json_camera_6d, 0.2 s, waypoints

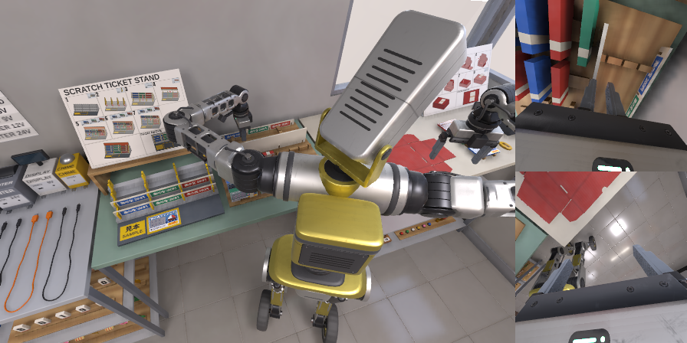R 610 -45 780, 3 66 75, 98 13 -16, 110. L -65 -156 1120, 3 66 75, -31 -70 64, 18. Base. Camera 852, -3 -66 -75
{"right": {"position": [0.610, -0.045, 0.780], "rotation": [0.200, -0.739, 0.643, 0.979, 0.128, -0.156], "gripper": 0.110}, "left": {"position": [-0.065, -0.156, 1.120], "rotation": [-0.950, 0.255, -0.182, -0.311, -0.703, 0.640], "gripper": 0.018}, "base": [0.000, 0.000, 0.000]}

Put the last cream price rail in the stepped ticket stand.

{"right": {"position": [0.611, -0.045, 0.780], "rotation": [0.200, -0.739, 0.643, 0.979, 0.129, -0.156], "gripper": 0.110}, "left": {"position": [-0.038, -0.223, 1.190], "rotation": [-0.941, 0.276, -0.194, -0.336, -0.702, 0.628], "gripper": 0.018}, "base": [0.000, 0.000, 0.000]}
